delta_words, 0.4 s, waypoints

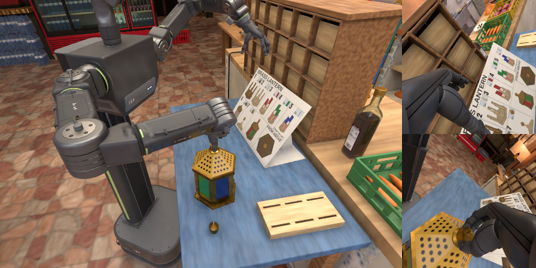R 15 459 546, 1 100 0, -1 0 100, 19, tips 13 23 104, 20 55 106, 5 55 105, -8 36 47, -18 35 43. L 205 297 947, 0 100 0, -92 0 40, 81, tips 13 10 103, 18 -89 104, 3 -90 105, -11 -90 102, -24 -88 86. Base. Camera 683, -4 60 80, 100 6 0

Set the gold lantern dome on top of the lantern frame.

R near 1 open 12t500494500i500507500m500506500r500498502l501499501 L right 0 tipaway 0 B500500500
